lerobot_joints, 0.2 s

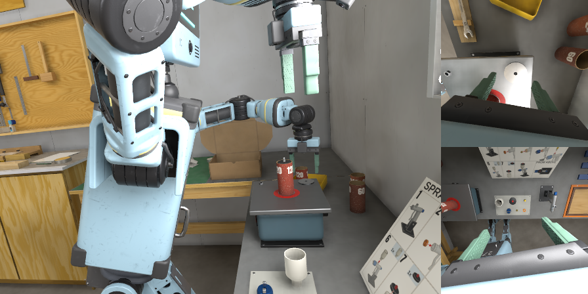R joints 6 134 46 102 -41 101 -140, 358 -298 514, 0 0 -100, 0 -100 0, 110. L joints 115 36 -100 93 95 -84 118, 523 186 188, -1 0 -100, 89 -46 -1, 75. Torso joints 464. Base. Camera 194 -794 531, 2 98 -21, 99 -5 -12
{"right_j1.pos": 6.2, "right_j2.pos": 134.1, "right_j3.pos": 45.8, "right_j4.pos": 101.9, "right_j5.pos": -41.4, "right_j6.pos": 101.3, "right_j7.pos": -139.5, "right_grip.pos": 100, "left_j1.pos": 115.1, "left_j2.pos": 35.9, "left_j3.pos": -99.8, "left_j4.pos": 92.7, "left_j5.pos": 94.9, "left_j6.pos": -83.7, "left_j7.pos": 118.4, "left_grip.pos": 68, "t1.pos": 464.1, "forward.pos": 0.0, "left.pos": 0.0, "turn_left.pos": 0.0}

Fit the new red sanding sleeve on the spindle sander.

{"right_j1.pos": 6.2, "right_j2.pos": 134.1, "right_j3.pos": 45.8, "right_j4.pos": 101.9, "right_j5.pos": -41.4, "right_j6.pos": 101.3, "right_j7.pos": -139.5, "right_grip.pos": 100, "left_j1.pos": 114.6, "left_j2.pos": 35.9, "left_j3.pos": -99.9, "left_j4.pos": 92.7, "left_j5.pos": 94.4, "left_j6.pos": -83.2, "left_j7.pos": 118.5, "left_grip.pos": 68, "t1.pos": 464.2, "forward.pos": -0.2, "left.pos": -0.1, "turn_left.pos": 0.0}
